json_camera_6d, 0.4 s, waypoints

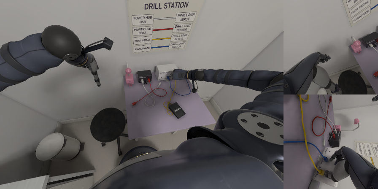R 258 -143 765, 0 -20 98, -100 0 0, 20, tips 15 23 125, 15 72 125, 6 43 73, -10 40 64, -22 39 56. L -210 -91 444, 0 58 81, 36 76 -54, 96, tips 15 12 123, 21 -106 124, 4 -106 125, -13 -107 122, -28 -104 102. Camera 614, 0 -58 -81
{"right": {"position": [0.258, -0.143, 0.765], "rotation": [-0.004, 0.980, 0.201, -1.000, -0.004, -0.003], "gripper": 0.020, "thumb": [0.015, 0.023, 0.125], "index": [0.015, 0.072, 0.125], "middle": [0.006, 0.043, 0.073], "ring": [-0.010, 0.040, 0.064], "little": [-0.022, 0.039, 0.056]}, "left": {"position": [-0.210, -0.091, 0.444], "rotation": [0.931, -0.297, 0.211, 0.364, 0.759, -0.541], "gripper": 0.096, "thumb": [0.015, 0.012, 0.123], "index": [0.021, -0.106, 0.124], "middle": [0.004, -0.106, 0.125], "ring": [-0.013, -0.107, 0.122], "little": [-0.028, -0.104, 0.102]}}

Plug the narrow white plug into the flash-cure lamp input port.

{"right": {"position": [0.168, -0.124, 0.757], "rotation": [-0.320, 0.921, 0.220, -0.887, -0.373, 0.272], "gripper": 0.020, "thumb": [0.015, 0.023, 0.125], "index": [0.015, 0.071, 0.126], "middle": [0.006, 0.043, 0.075], "ring": [-0.010, 0.040, 0.065], "little": [-0.021, 0.039, 0.059]}, "left": {"position": [-0.211, -0.092, 0.445], "rotation": [0.931, -0.297, 0.211, 0.365, 0.758, -0.541], "gripper": 0.096, "thumb": [0.015, 0.012, 0.123], "index": [0.021, -0.106, 0.124], "middle": [0.004, -0.106, 0.125], "ring": [-0.013, -0.107, 0.122], "little": [-0.028, -0.104, 0.102]}}
